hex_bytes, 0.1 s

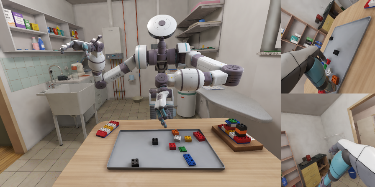R -402 -13 862, 11 54 -84, -85 -39 -36, 119, tips 21 -14 152, 30 130 154, 6 130 155. L 137 390 700, 36 91 -20, 43 3 90, 60, tips 21 -3 153, 21 -113 155, 9 -54 92. Camera 482, -1 29 96, 100 5 0

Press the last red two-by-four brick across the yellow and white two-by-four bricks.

80080080080080080000080080080080080080080080080074D80285E7A78137317ED800800800800800800800800800
